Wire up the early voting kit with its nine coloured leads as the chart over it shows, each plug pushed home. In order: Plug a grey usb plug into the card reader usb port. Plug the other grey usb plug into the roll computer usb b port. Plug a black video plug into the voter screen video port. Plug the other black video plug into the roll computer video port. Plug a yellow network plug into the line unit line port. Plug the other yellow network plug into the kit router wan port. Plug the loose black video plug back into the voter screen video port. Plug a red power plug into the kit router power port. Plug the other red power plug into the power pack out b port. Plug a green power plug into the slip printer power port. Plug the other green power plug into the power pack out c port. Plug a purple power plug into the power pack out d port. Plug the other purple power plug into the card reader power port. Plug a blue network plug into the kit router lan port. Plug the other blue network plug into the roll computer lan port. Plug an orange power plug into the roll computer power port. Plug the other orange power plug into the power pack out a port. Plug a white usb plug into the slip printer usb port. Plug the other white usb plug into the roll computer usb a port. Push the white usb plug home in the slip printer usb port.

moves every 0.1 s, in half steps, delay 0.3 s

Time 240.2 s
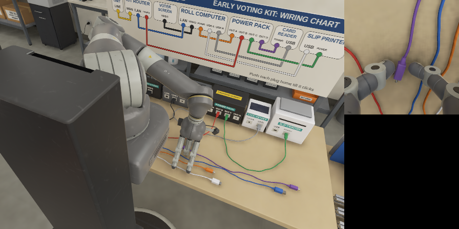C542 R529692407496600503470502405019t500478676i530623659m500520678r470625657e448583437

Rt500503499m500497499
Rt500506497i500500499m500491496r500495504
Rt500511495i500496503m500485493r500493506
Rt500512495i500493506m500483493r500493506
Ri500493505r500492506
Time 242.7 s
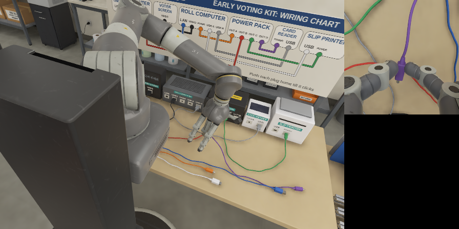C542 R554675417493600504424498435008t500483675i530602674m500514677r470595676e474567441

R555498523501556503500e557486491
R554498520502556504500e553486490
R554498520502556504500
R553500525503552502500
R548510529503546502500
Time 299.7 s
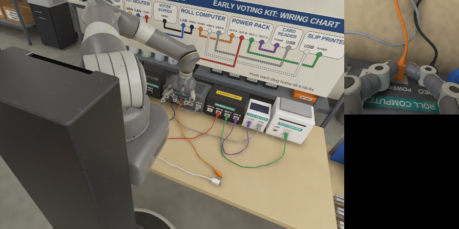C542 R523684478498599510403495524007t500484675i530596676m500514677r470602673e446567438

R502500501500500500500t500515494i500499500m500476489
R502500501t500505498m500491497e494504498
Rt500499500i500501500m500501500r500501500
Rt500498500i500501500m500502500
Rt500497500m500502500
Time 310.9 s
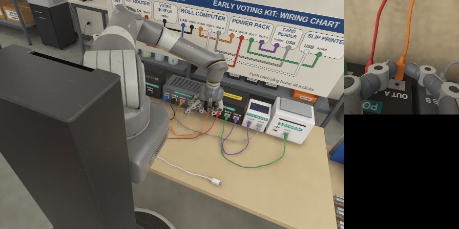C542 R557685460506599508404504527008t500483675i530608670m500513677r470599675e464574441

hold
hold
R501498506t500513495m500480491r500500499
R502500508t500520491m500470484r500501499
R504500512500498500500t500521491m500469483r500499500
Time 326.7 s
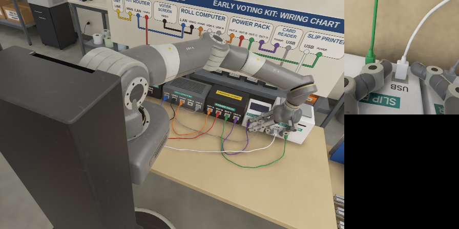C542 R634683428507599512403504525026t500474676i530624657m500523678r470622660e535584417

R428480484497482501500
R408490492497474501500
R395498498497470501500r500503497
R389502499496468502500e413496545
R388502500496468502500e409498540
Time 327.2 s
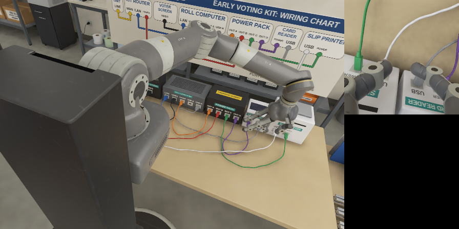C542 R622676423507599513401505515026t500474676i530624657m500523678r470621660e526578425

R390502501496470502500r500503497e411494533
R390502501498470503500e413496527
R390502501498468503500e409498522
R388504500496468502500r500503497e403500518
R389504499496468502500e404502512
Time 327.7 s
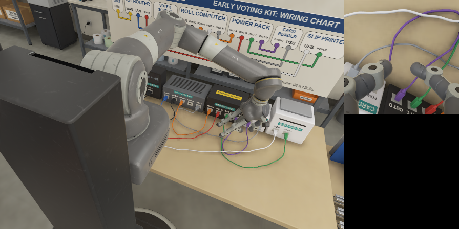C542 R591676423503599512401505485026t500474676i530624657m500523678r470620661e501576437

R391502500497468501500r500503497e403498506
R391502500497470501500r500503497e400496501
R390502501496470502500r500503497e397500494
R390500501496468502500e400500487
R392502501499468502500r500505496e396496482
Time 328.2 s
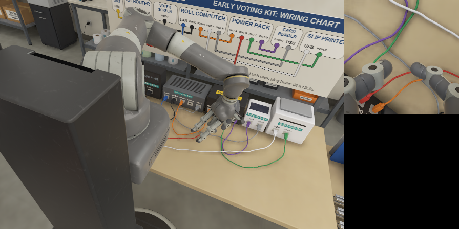C542 R557676423500600510412505453026t500474676i530624657m500523678r470617664e467575441

R392504498499470502500r500506495e394502473
R391500500497470501500
R391500500497470501500r500505496
R391502500497468501500r500505496e391492447
R391502500498468499500r500505496e390494434
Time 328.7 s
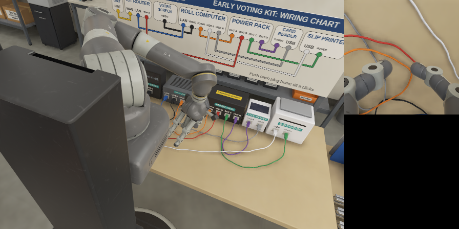C542 R530677423498600507428504431026t500474676i530624657m500523678r470618663e443576437

R391502500498470499500r500504497e393486426
R391500500499470502500e402488420
R391500500499470502500
R392502501498470499500
R391502500498468499500e419482395
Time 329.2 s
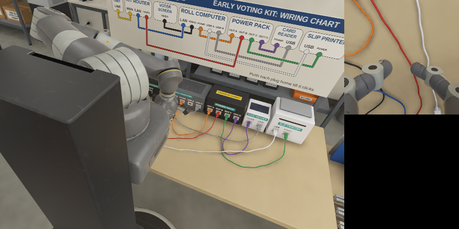C542 R499677422498600505452503413026t500474676i530624657m500523678r470624658e411573419

R391502500498468499500
R393502499498470499500e443482393
R393510499500476500500e454480398
R398516500500482500500e468486410
R422520500
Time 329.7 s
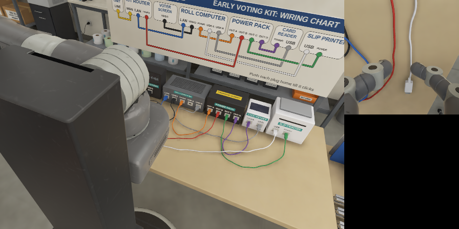C542 R468677422498600503480503402026t500474676i530624657m500523678r470624658e387568390

R448518501e493486471
R474510502499498502500e497482493
hold
R500500500
hold
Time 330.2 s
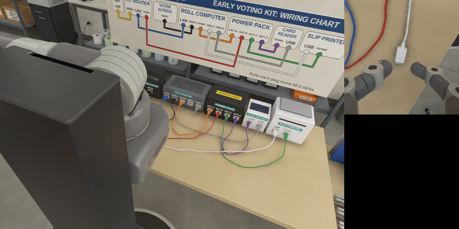C542 R447682422498600502491502400026t500474676i530624657m500523678r470624658e379564369

hold
R504508501
R510518500
R514528500502498501500
R516532499
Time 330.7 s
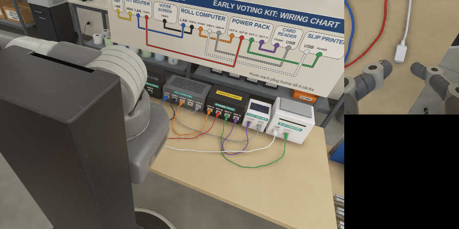C542 R446682422498600502492502400026t500474676i530624657m500523678r470624658e379563370

R511528498
R506522499
R502516501
R500514500e499516497
R501512498
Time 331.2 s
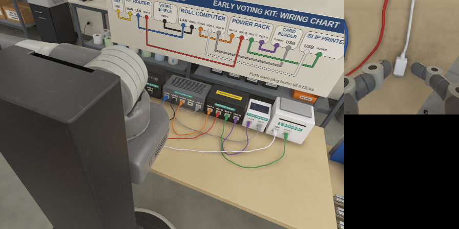C542 R449690422498600503492502400026t500474676i530624657m500523678r470624658e380569374

R501508498
R500506500
Rt500505500m500497501
hold
Rt500506500
Rt500506500m500496501
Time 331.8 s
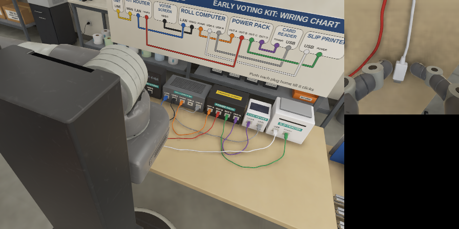C542 R450692422498600503492503400026t500474676i530624657m500523677r470624658e380572374

Rt500506499m500495500
Rt500506500
Rt500501500m500499500
Rt500504498i500498502m500492497r500499500
Rt500508497i500493506m500486495r500496504
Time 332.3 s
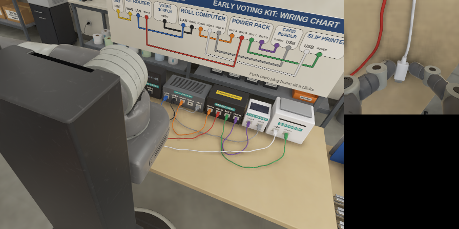C542 R450692422498600503492502400017t500480676i530624657m500520678r470624658e380572374

Rt500511495m500481493r500492506
Ri500492506m500483494r500492506
Ri500492506r500492506
Ri500492506r500492505
Ri500492505r500492505
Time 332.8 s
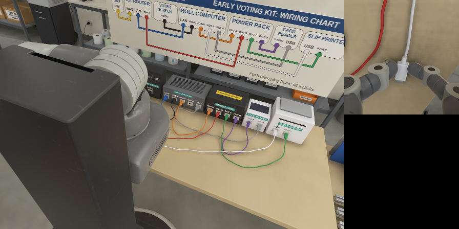C542 R450692422498600503492503400013t500482675i530618662m500518677r470617664e380572374

Ri500492505r500492505
Ri500492505r500492505
R500500500i500492505r500492504
R500494500
R500482500
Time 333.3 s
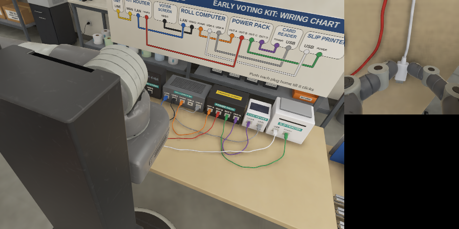C542 R450692422498600503492503400013t500482675i530608670m500518677r470606671e380572374

R504470501r500496502
R518456505
R533444513e506474519
R548446519500506500500e515480537
R557454523499516502500e523482558
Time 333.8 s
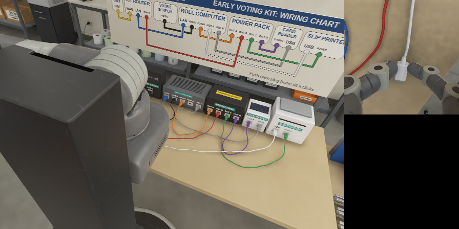C542 R450689422498600503492503400013t500482675i530600675m500518677r470598675e380569374

R567470527498532503500
R573488528496548502500
R574496530498556503500
R574498530498556503500e562490589
R576500528498556503500e567494583
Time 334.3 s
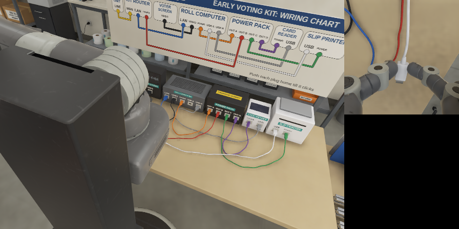C542 R463676428497600503479502402013t500482675i530600675m500518677r470595676e386563388

R576500528499558504500e569492577
R574498530501558503500
R574498530501556503500
R576498528502556504500
R576500528502558504500e578490552
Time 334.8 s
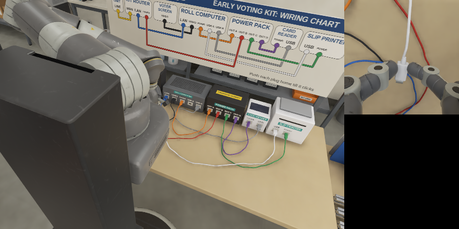C542 R486675437494600503427498432013t500482675i530600675m500518677r470595676e408559416

R573500528502558504500e574494544
R573498528502556504500e573492538
R574498530502556504500e574490534
R574500530503556502500e573492528
R566506531503548502500e562498523
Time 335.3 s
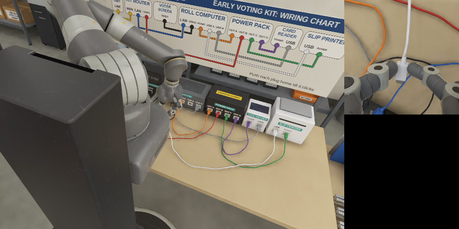C542 R505675444493599508403495476013t500482675i530600675m500518677r470595676e426556429

R558514535502538501500e557510520
R545526543500524500500e545524516
R531538550501510498500e533534513
R522534549e525534510
R518524544
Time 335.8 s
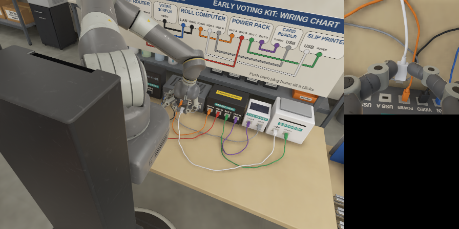C542 R524677453494599513403491524013t500482675i530600675m500518677r470595676e446555437

R513512534
R510506521
R505500511
hold
hold
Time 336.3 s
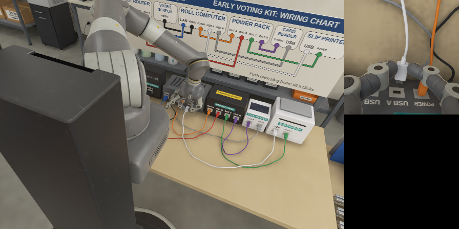C542 R531684465495599513404492528013t500482675i530600675m500518677r470595676e453562439

R500500500
hold
R502502501502500501500
R502502504
R504500508
R505500511498500499500
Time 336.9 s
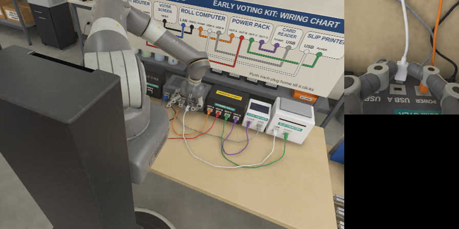C542 R531684467495599514404492528013t500482675i530600675m500518677r470595676e454563439

R502502511496500495500
R500502510494500488500
R500500507495500487500
R498500506496502488500
R499504504
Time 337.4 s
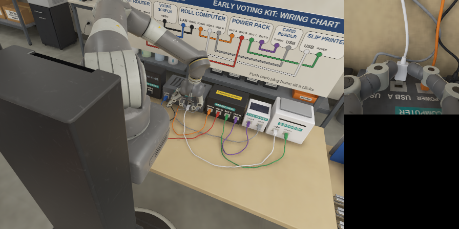C542 R532685469497599512404494528013t500482675i530600675m500518677r470596676e454563440

R501506503498502496500
R501506503
hold
hold
R501506503
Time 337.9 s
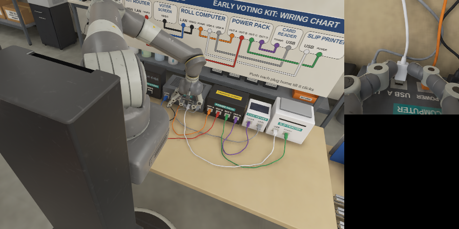C542 R532684470503599510404500528013t500482675i530600675m500518677r470598675e449565438

R499508504
R500508507
R503510509
R504510512
R503508514
R503506514
R504506512
hold
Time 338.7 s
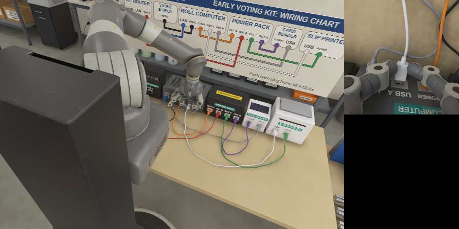C542 R533685471502599511404499527013t500482675i530600675m500518677r470600674e450565439

hold
R503508514t500516493i500500499m500475489r500496502
R504508515499502494500t500520491m500468485
R505508518t500521490i500499500m500468484r500495502e491520499
R505508521499500494500i500496502
R506506526r500494503
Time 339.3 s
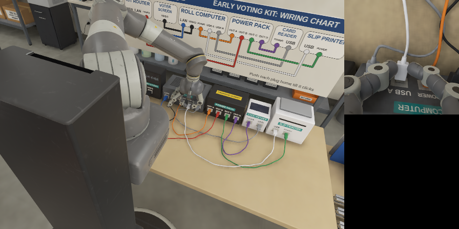C542 R533685471502599510404499527012t500483675i530599675m500518677r470600674e451565439

R506506526498500496500
R506508523
R506508523499502494500
hold
hold
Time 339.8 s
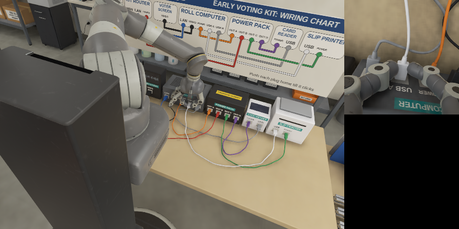C542 R534685473502600510403499524012t500484675i530596676m500518677r470601673e452567439

R504506512501500498500
R501502503500500500500t500515493m500475489r500495502
R501502503t500505498m500491497r500499500
Rt500499500m500501500r500501499
Rt500498500m500502500
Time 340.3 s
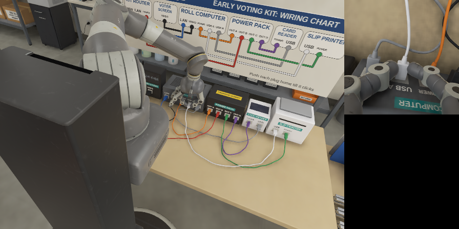C542 R534684473501600510403499523012t500484675i530595676m500518677r470600674e452566439

Rt500497500m500503500
hold
hold
Rr500499501
Rm500499500
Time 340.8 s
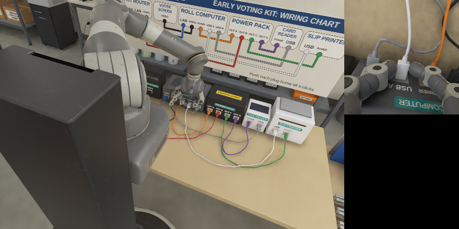C542 R534684473501600509403499523017t500481675i530595676m500521678r470601673e452566439

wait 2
R499494497
R497486493
R494474484
R490460476t500495500i500511494m500503500r500509495
R487444469t500486501i500517491m500511501r500515491e475460490
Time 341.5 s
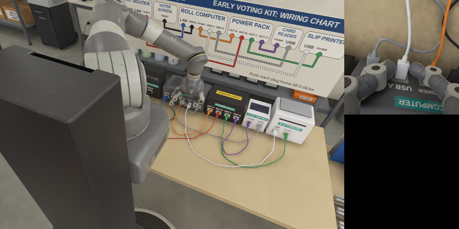C542 R534683473502600510403499523019t500480675i530595676m500521678r470601673e451565439

R485432465i500520487r500518488e469452486
R483418464i500516489r500515489e466446482
R483410464i500511492m500504500r500510492
R481416460t500497500i500509493r500507495
R479428454i500505495
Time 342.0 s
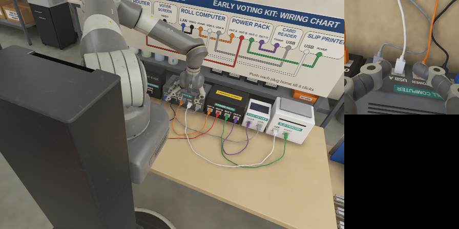C542 R531671466502600510403500524035t500470676i530611668m500529678r470613666e445556437

R469452440499500502500i500503497e463460472
R462478425i500504496e458476473
R459494416e458482473
R459498416e458484473
R469500432
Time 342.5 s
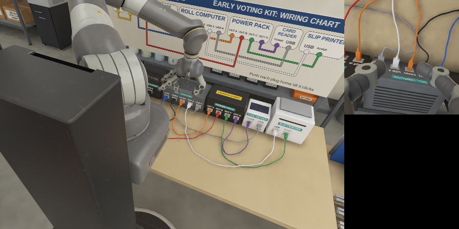C542 R525650453502599510403499524044t500465676i530621661m500533678r470624657e435540429

R480500455
R490502479
hold
Ri500505496
R500500500
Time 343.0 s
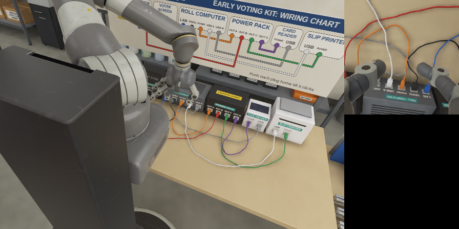C542 R515649433502599510403499524045t500465676i530621660m500533678r470624657e426536423

R504500498t500504500i500503497m500495500
R521504498t500510500
R543510498t500505500m500495500
R574518498t500505500m500495500e567528544
R597522497503500499500t500501500m500498500e588536551
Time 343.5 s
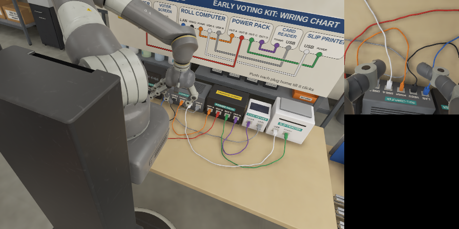C542 R515650433502600510403499524044t500465676i530625657m500532678r470624657e426536423

R605524495t500506498i500498502m500491497r500498502e601536548
R607524493t500503500i500500501m500497500r500500499e606536539
R607524493503500499500t500506498i500497502m500490497r500498502e605534531
R607524493504500498500t500500501i500500499m500501501r500501499
R608524495t500504499i500499501m500494498r500501499
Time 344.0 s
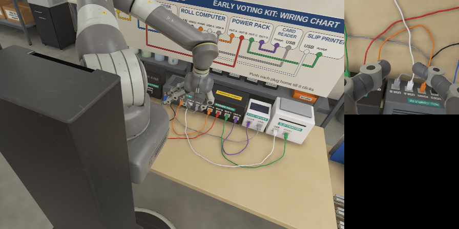C542 R536655432502599510403499524029t500472676i530625657m500525678r470624657e446543434

R605524495t500499501m500504502r500503497e599534508
R605524495502500497500t500499501r500503497e597536501
R605524495i500504497r500504496e595538495
R607524493e596534488
R605524495504502498500e596532481
